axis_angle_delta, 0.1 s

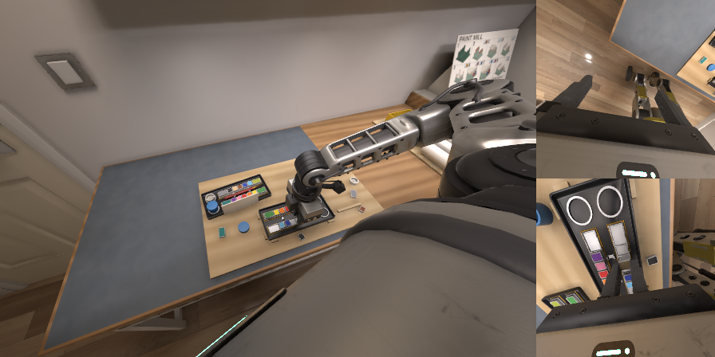R 266 -266 50, 0 0 -100, -97 26 0, 18. L 300 300 321, 0 0 -100, 0 -100 0, 110. Base. Head -34 50. Camera 104 -43 535, 53 -36 -77, -56 -83 0

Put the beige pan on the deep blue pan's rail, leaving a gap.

right position: 0.0 0.0 -0.2; gripper: 0.0
left position: 0.0 0.0 0.0
base: 0.0 0.0 0.0
